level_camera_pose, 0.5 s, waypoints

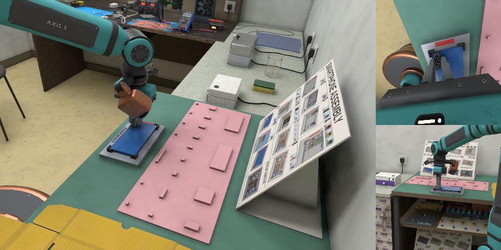R -117 480 733, 0 100 0, 95 0 -30, 16. Camera 523, 5 55 83, 100 -9 0
R471620433500600500595500470016

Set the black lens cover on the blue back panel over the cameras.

R470621433500600500595500470013
